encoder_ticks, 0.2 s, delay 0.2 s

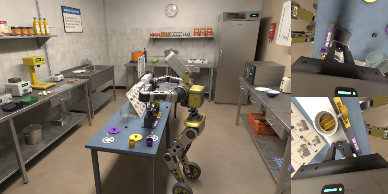R joints 90 20 -84 104 -88 96 -4, 384 -23 193, 0 0 -100, -100 2 0, 25. L joints 103 54 -97 129 99 -88 4, 335 182 193, 0 0 -100, 93 36 0, 25. Torso joints 373. Base. Camera -424 1694 875, 44 -84 -32, -89 -46 -2
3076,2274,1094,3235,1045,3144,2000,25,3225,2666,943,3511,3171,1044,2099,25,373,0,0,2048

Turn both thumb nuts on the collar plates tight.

3079,2273,1091,3231,1049,3137,2608,0,3196,2671,974,3512,3158,1031,1481,0,373,0,0,2048
